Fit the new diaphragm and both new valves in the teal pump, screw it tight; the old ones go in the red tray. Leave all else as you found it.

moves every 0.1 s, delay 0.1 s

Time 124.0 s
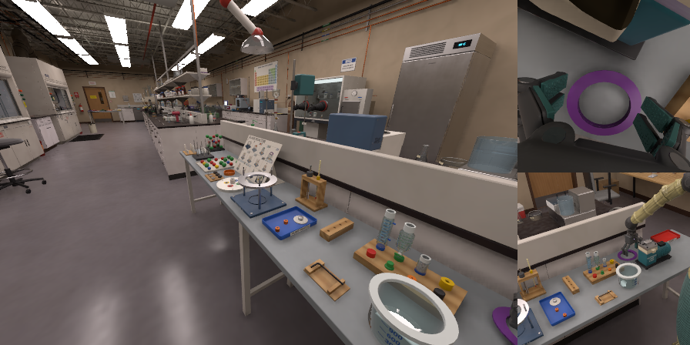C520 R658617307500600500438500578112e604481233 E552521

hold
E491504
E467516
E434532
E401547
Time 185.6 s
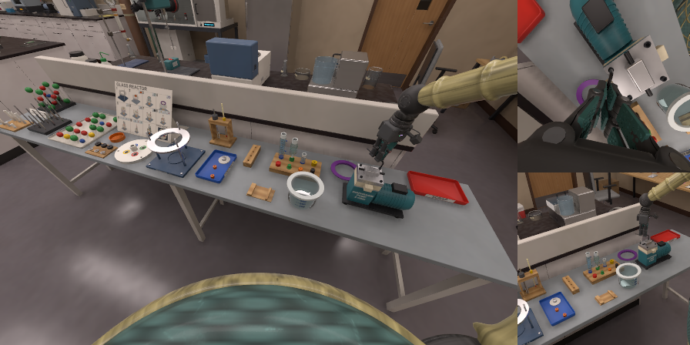C545 R622620391497600506409500459004e645495290 E500546

R493500495500477501500e514512494
R497499498500492500500e506505497
R499497500500501500500
R500495501500506500500
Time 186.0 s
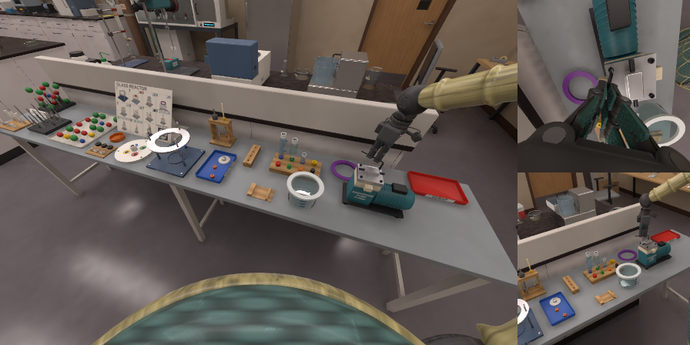C545 R620620389495600505424500435004e652500287 E500546

R502493501500509500500
R504488503500516500500
R506485504500525500500
R509488502500537499500
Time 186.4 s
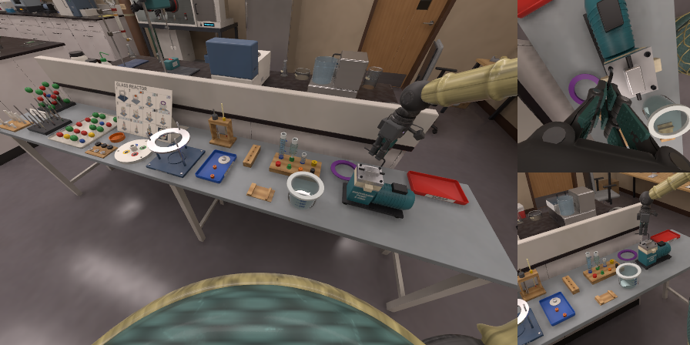C545 R621616390496600506413499451004e649497287 E500546

R512495499500547499500e471474506
R512499495500552499500e468474506
R511500489500553500500e463472506
R509499483500553500500e459470505
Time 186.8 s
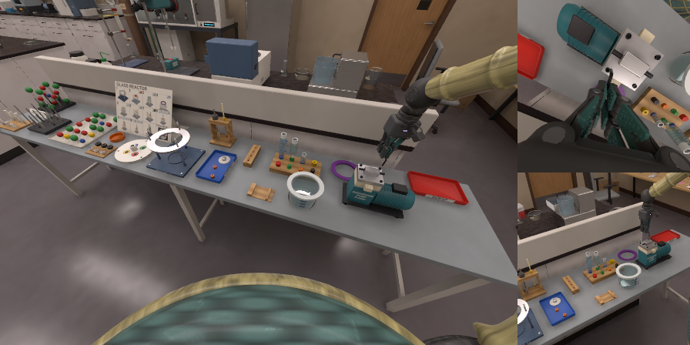C545 R627615389501600507402500519004e638487289 E500546

R506498478500553499500e456471505
R503499474500553499500e453473506
R501499472500552500500
R498499471499552500500
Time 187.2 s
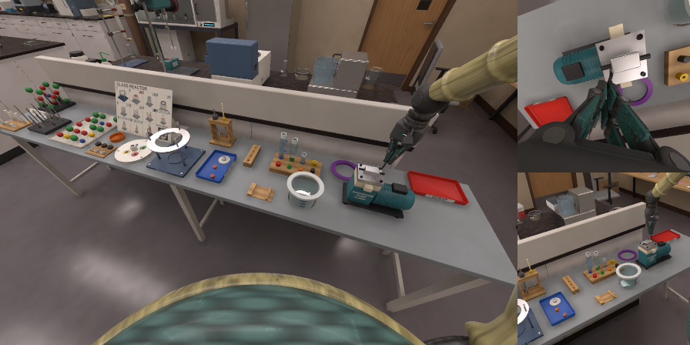C545 R629615379506600504445500584004e620474291 E500546

R496499470499553500500
R493499471499553500500e452485508
R491499473500553500500e456489508
R489500477500552500500e455492510
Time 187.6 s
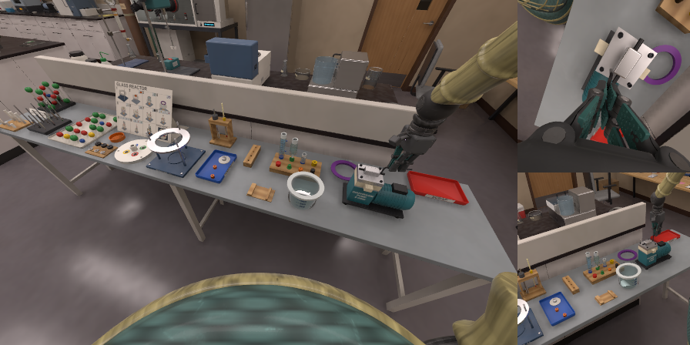C545 R627615365507600498531500595004e594465295 E500546

R488501481499552500500e455497513
R486506486499553500500e458502518
R485511489500553500500
R484512493500552500500
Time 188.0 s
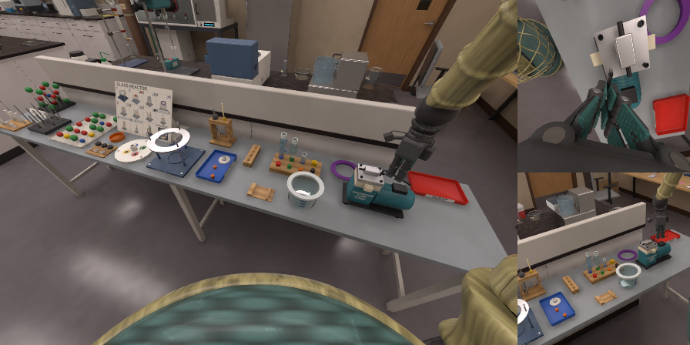C545 R622616359504600494585500553004e579464299 E500546

R483509496500551500500
R485504499500544500500e468509515
R488501500500534500500e477506510
R493500500500523500500
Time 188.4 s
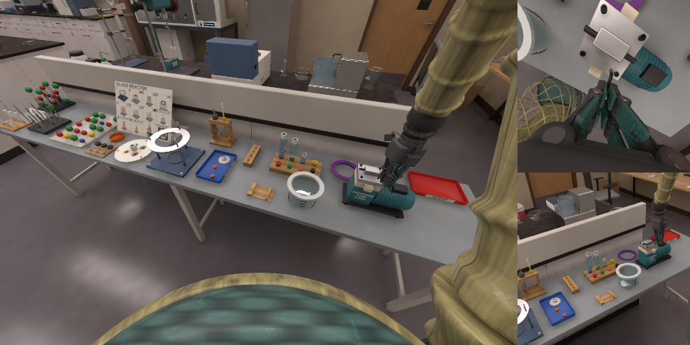C545 R615620357499600493598500480004e561469309 E500546

R496500501500514501500
hold
R499499500500502500500
hold
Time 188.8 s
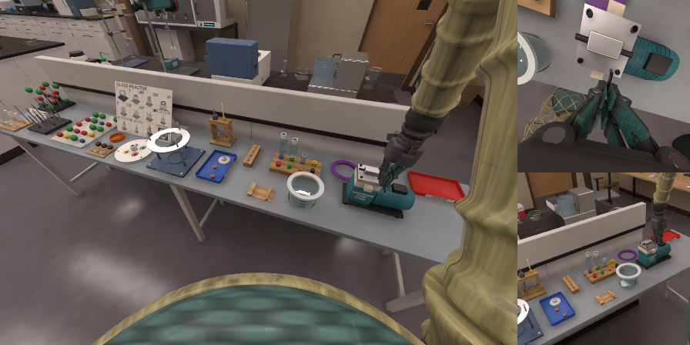C545 R614620358497600493595500467004e558470310 E500546

hold
hold
hold
hold
R505499498500502501500
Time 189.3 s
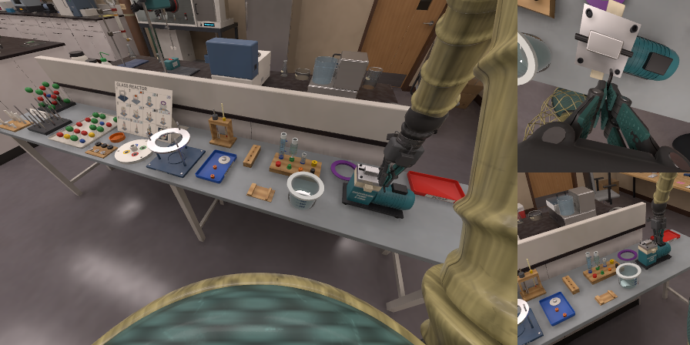C545 R614620358497600493594500467004e558470310 E500546

R509499496500503502500
R508501496500503502500
R504501498
hold
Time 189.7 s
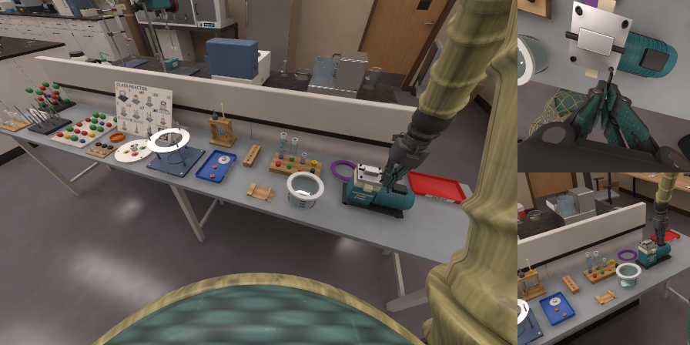C545 R617620356495600493593503464004e561470310 E500546

hold
hold
hold
R500502500500499500500
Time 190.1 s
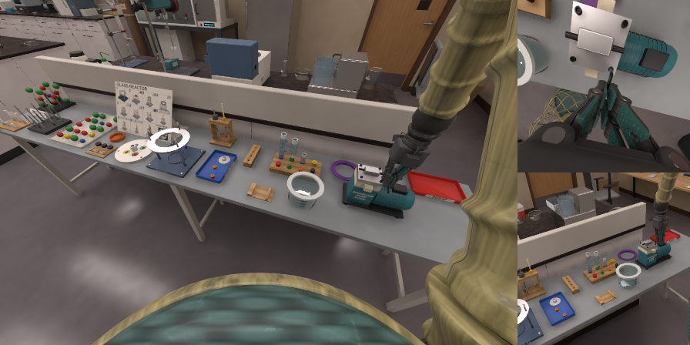C545 R617620356495600493593502464004e561470310 E500546

R500503499500498500500
R500503499500497500500
R500502499500497500500
R501502499500497500500
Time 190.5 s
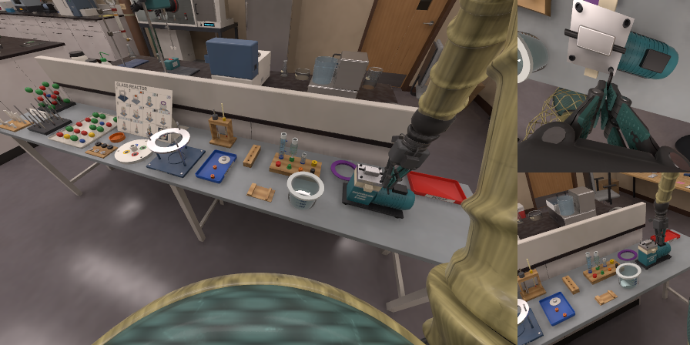C545 R617621356495600493594502467004e562470310 E500546

R501502500500496500500
hold
R500501500
hold
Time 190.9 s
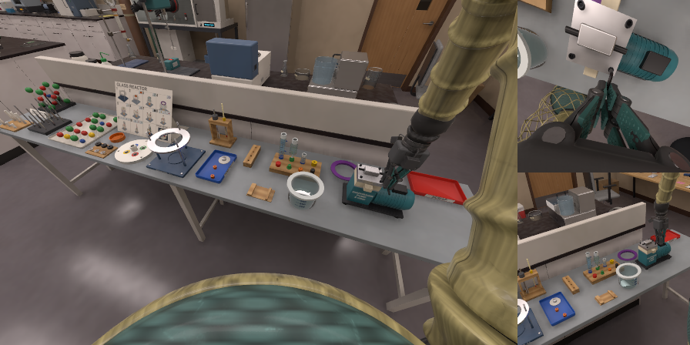C545 R618622356496600493596502471004e564470311 E500546

hold
R499500500499502500500
R499499501499503500500
R500499502500503500500
R500499502
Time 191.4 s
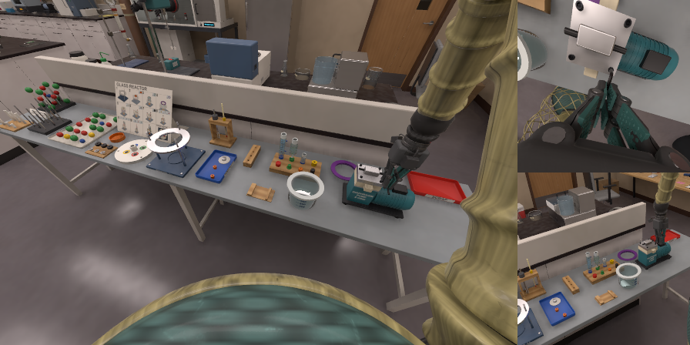C545 R617621356495600492595502468004e563470311 E500546

hold
hold
R500500501
R501501499501496499500
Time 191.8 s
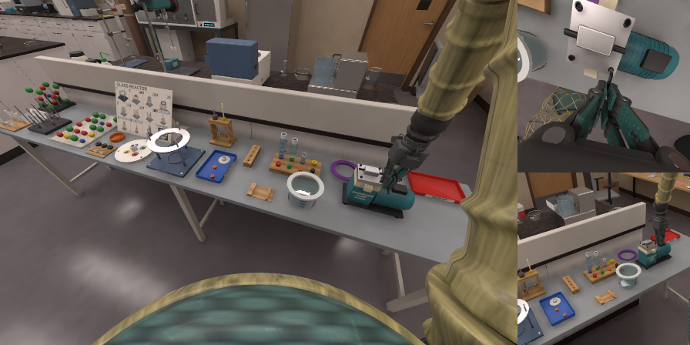C545 R617621356495600492594502467004e563471311 E500546

R507502498501477500500
R514501498500456500500e534493487
R518501501499446500500e541494485
R517501505500445500500
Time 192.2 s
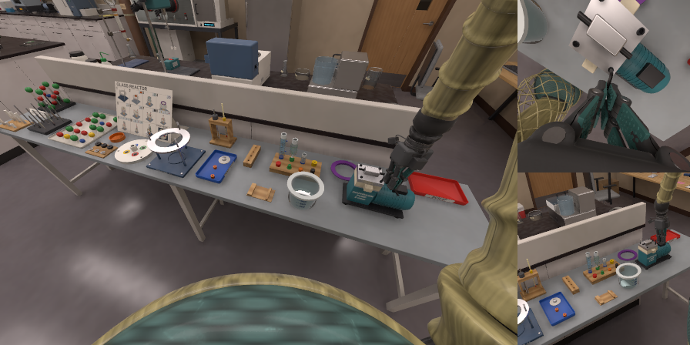C545 R621622356499600492599502510004e570469308 E500546

R515501508500445500500
R514501511500444500500
R511501514500444500500e540501486
R508501515501445500500e542502484
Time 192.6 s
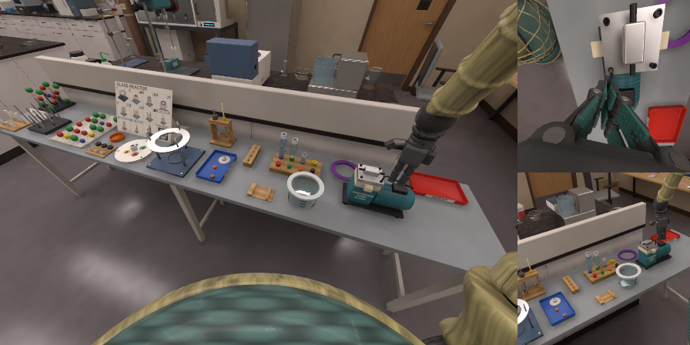C545 R628621360505600492560503580004e586468302 E500546

R504502517501445501500
R501502518501444501500
R497501517501444501500e542508484
R494501516501445500500e544511483
